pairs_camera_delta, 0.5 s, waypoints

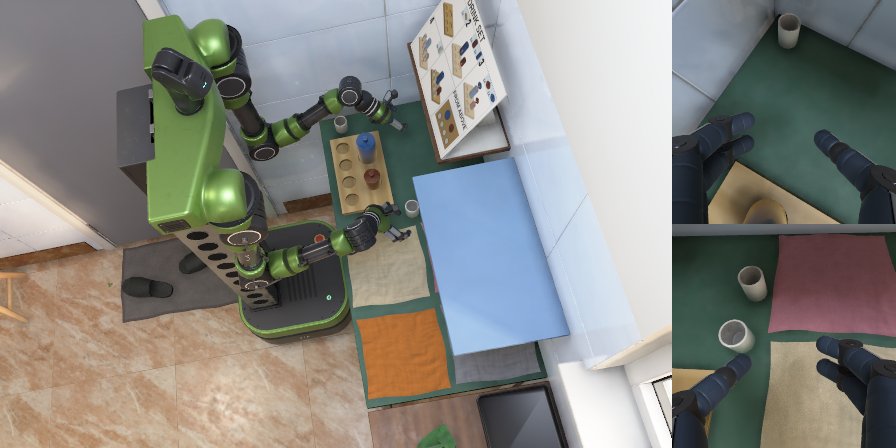R 206 -2 1827, 70 12 71, 26 87 -41, 59, tips 0 -39 145, 12 37 147, -12 37 147. L 209 -358 1947, 57 1 82, 55 74 -38, 54, tips 0 36 145, 12 -34 146, -12 -34 146. Base. Camera 1825, -13 -38 -91

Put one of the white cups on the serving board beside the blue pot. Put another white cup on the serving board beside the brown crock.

R: position x=+20 y=-55 z=+84 rotation rx=+1.1 ry=+3.4 rz=-0.3 grip=+5 thumb thumb_x=+0 thumb_y=-2 thumb_z=+0 index index_x=+0 index_y=+3 index_z=+0 middle middle_x=+0 middle_y=+3 middle_z=+0 | L: position x=+158 y=-65 z=+84 rotation rx=+5.3 ry=+4.8 rz=-12.4 grip=+11 thumb thumb_x=+0 thumb_y=+5 thumb_z=+0 index index_x=+0 index_y=-6 index_z=+0 middle middle_x=+0 middle_y=-6 middle_z=+0 | base forward=+0 left=+0 turn_left=+0.0
